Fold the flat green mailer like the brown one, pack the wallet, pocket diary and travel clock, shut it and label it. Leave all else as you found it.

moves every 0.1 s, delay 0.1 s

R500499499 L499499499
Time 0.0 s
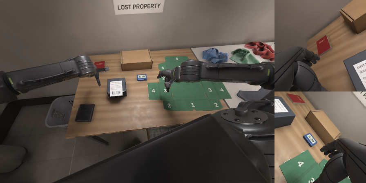C557 R534611335500600500463500593080t513490603i518589604m503590605r489590602l476588586e614552290 L441614347500600500537500407081t513510603i518411604m503410605r489410602l476412586e396552273 E478557

L499500498
L498503494497502498500
L495507486494505495500e490509490
R499499498 L492511477490510492500e482515481
L488514468487515487500e475521471
L484513460486519483500e469524460
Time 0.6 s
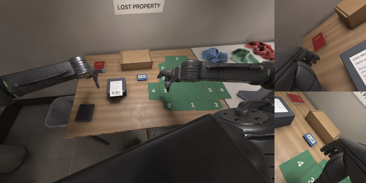C557 R534610335500600500463500593080t513490603i518589604m503590605r489590602l476588586e614552290 L440616342505600492531491405081t513510603i518411604m503410605r489410602l476412586e394554270 E478557

L479510453489523479500e465526448
L475503449494526477500e464524438
L468495447502527476500e465523426
L461486447510527477500e468517417
L454478449519524481500e473508411
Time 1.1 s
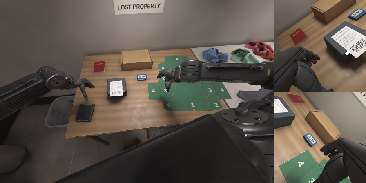C557 R534610335500600500463500593080t513490603i518589604m503590605r489590602l476588586e614552290 L433619326525594476498476403081t513510603i518411604m503410605r489410602l476412586e380563250 E478557

L448471451525520486500e480499410
L445465454530516493500
L444461458532513500500
L446458462532509507500
L451459468530506511500
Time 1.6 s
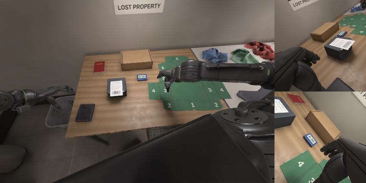C557 R534610335500600500463500593080t513490603i518589604m503590605r489590602l476588586e614552291 L412607306537593502467515407081t513510603i518411604m503410605r489410602l476412586e372563215 E478557

L458461473526504514500
L466466478521503514500
L475472484515502513500
L483481489510502510500
L491489494
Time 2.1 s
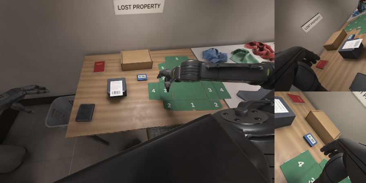C557 R534610335500600500463500593080t513490603i518589604m503590605r489590602l476588586e614552291 L397593298521593530458536417081t513510603i518411604m503410605r489410602l476412586e374550195 E478557

hold
L499498498501500501500
hold
hold
hold
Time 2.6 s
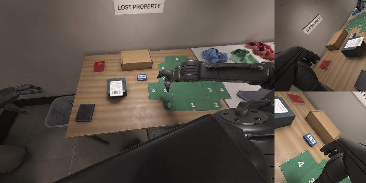C557 R534610335500600500463500593080t513490603i518589604m503590605r489590602l476588586e614552291 L395591297518593533456537419081t513510603i518411604m503410605r489410602l476412586e375548192 E478557

hold
hold
L501499498
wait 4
R502485512501488501500t500504501i500496501m500496500r500496500l500497502
R504471523502475503500t500507501i500493501m500492500r500492500l500495503
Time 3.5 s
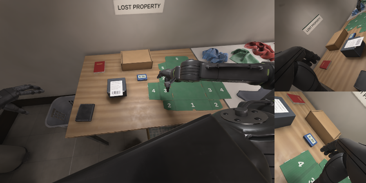C557 R534610335500600500463500593080t513490603i518589604m503589605r489590602l476588586e614552291 L395591297518593533456537418081t513510603i518411604m503410605r489410602l476412586e375548192 E478557

R503461529505466506500t500510501i500488501m500488500r500488500l500491504
R500460528508464509500t500513500i500488500m500488500r500488500l501490504
R497465523511465511500t500512500i500489500m500488500r500488500l501492503
R495471519512467513500t500511500i500489500m500488500r500489500l500491502
R494477515512470514500t500506500i500497500m500498500r500494500
